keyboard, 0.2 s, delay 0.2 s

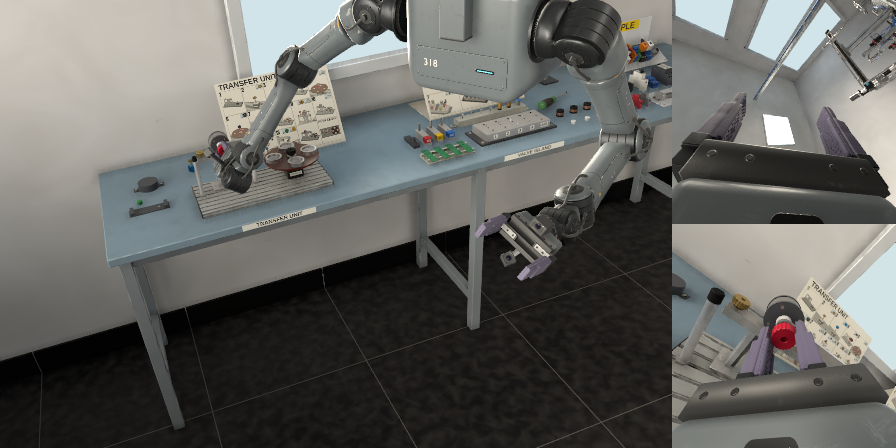R -434 876 1811, -34 0 94, 60 -77 21, 31. L 235 672 907, -66 -28 -70, 58 40 -71, 94. Base. Camera 1871, -5 55 84, 100 9 0

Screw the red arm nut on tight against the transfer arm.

R> x31
